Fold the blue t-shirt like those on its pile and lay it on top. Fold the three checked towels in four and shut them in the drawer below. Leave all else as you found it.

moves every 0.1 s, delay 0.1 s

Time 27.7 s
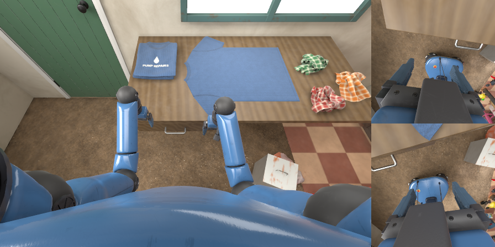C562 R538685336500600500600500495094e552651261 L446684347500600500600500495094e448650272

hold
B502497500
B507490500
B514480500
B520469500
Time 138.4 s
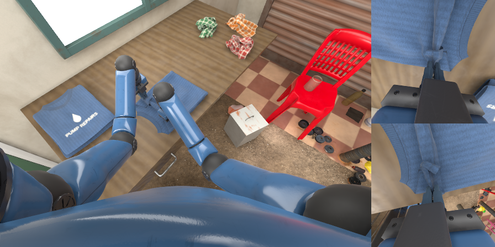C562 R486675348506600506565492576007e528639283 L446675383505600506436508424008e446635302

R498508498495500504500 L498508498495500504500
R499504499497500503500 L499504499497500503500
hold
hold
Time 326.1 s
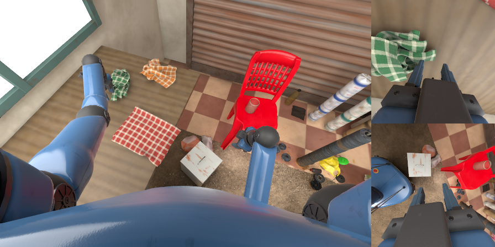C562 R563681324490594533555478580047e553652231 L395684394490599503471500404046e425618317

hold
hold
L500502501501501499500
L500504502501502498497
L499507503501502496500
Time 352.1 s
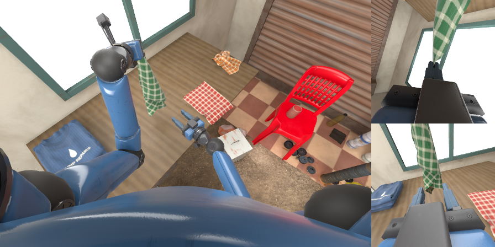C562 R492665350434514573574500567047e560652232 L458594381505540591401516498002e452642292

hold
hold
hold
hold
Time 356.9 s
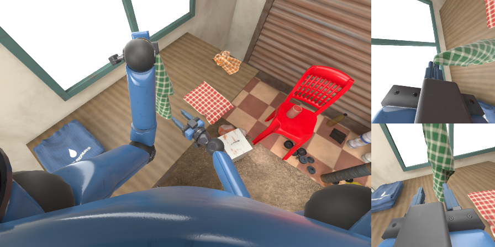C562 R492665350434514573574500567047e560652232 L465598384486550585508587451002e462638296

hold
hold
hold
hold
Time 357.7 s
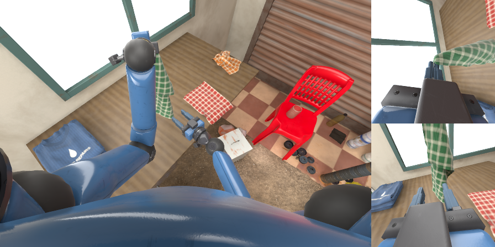C562 R492665350434514573574500567047e560652232 L465598384486550585508587451002e462638296

hold
hold
hold
hold
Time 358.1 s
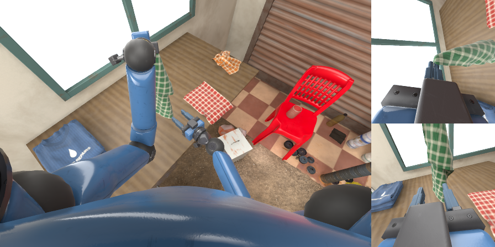C562 R492665350434514573574500567047e560652232 L465598384486550585508587451002e462638296

hold
hold
hold
hold
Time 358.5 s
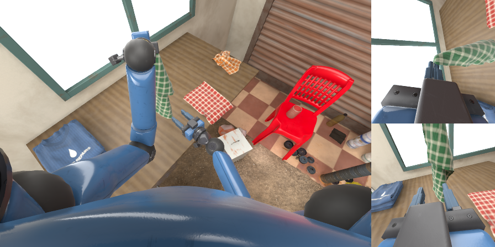C562 R492665350434514573574500567047e560652232 L465598384486550585508587451002e462638296

hold
hold
hold
hold
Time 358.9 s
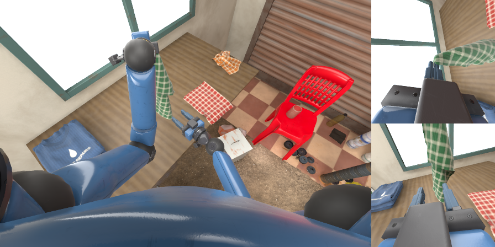C562 R492665350434514573574500567047e560652232 L465598384486550585508587451002e462638296

hold
hold
hold
hold
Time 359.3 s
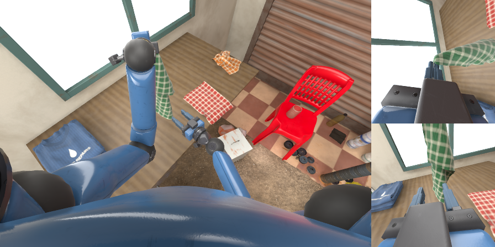C562 R492665350434514573574500567047e560652232 L465598384486550585508587451002e462638296

hold
hold
hold
hold
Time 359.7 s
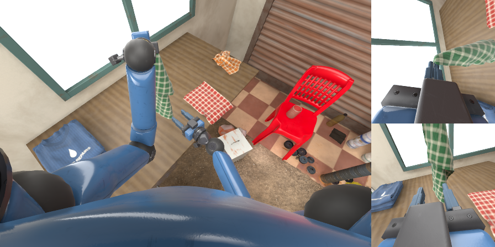C562 R492665350434514573574500567047e560652232 L465598384486550585508587451002e462638296

hold
hold
hold
L499499500501498498500
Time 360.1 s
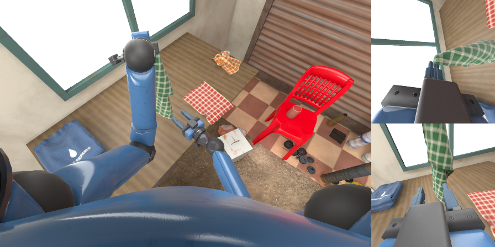C562 R492665350434514573574500567047e560652232 L465598384486550585508587451002e462638296

L498499500503495496500
L497499500503493494500
L496499500503492493500
L496499500504491493500
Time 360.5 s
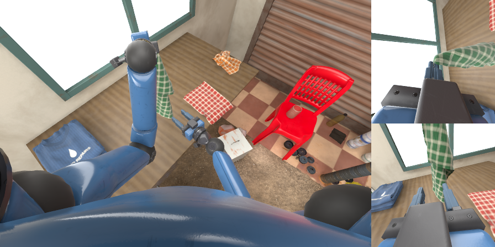C562 R492665350434514573574500567047e560652232 L464597384482548586518587455002e463639296

L495499499505490493500
L495499499505490492500
L495499499505489491500
L495499500505488491500
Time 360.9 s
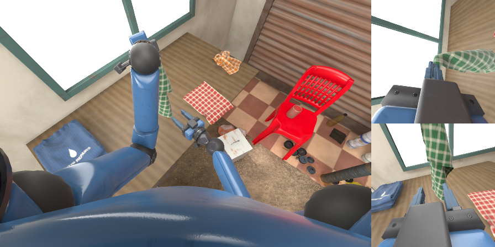C562 R492665350434514573574500567047e560652232 L462597384475545586534587465002e464639294

L494499500505488491500
L494499499506488490500
L494499499506488490500
L494499499506487490500
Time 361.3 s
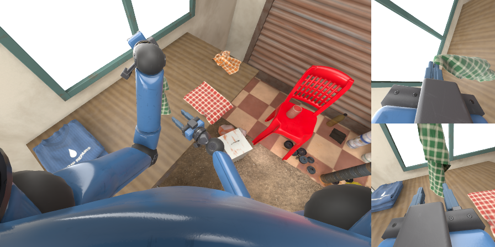C562 R492665350434514573574500567047e560652232 L460597384466542584552583480002e465639294

L494499499506486490500
L493499499506486489500
L493499499506487489500
L494500499506487490500
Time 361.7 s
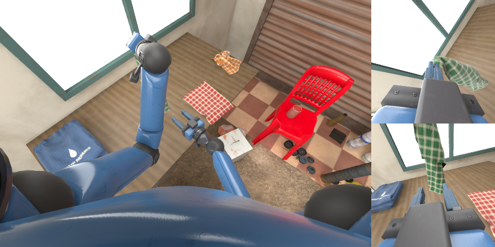C562 R492665350434514573574500567047e560652232 L457597384455541579567574499002e466638295

L494500499506487490500
L494500498506488490500
L495500498505488490500
L495499499505488491500
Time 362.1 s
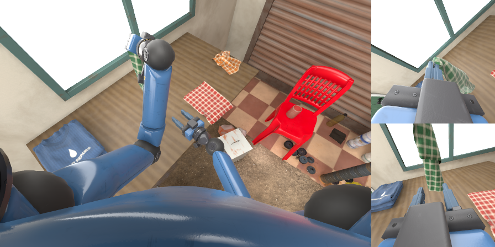C562 R492665350434514573574500567047e560652232 L454597383447542574576562519002e468637297

L495500499505489491500
L495500499505490492500
L496500499504490492500
L496500498504491493500
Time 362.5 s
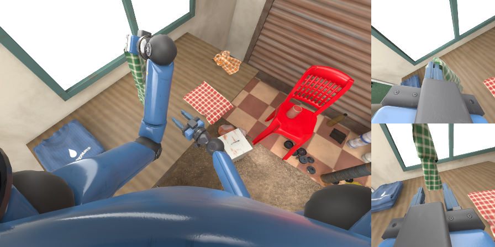C562 R492665350434514573574500567047e560652232 L452597383441544568579550536002e469635299

L496500498504492494500
L497500499503493494500
L498499499503494495500
hold
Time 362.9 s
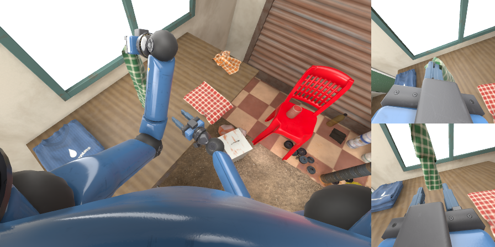C562 R492665350434514573574500567047e560652232 L451597382438547563578540548002e469633301

hold
L500500500
hold
hold
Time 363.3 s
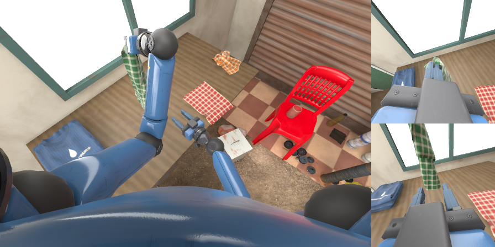C562 R492665350434514573574500567047e560652232 L451597382437547562578539549002e469633301

hold
hold
hold
hold
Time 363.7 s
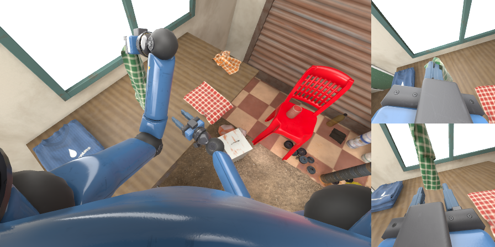C562 R492665350434514573574500567047e560652232 L451597382437547562578539549002e469633301

hold
hold
hold
hold
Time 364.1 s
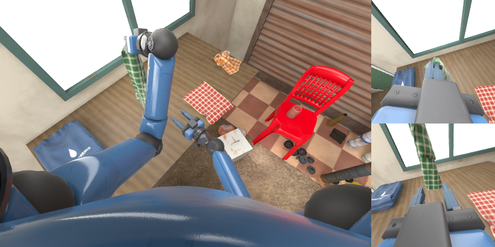C562 R492665350434514573574500567047e560652232 L451597382437547562578539549002e469633301

hold
hold
hold
hold
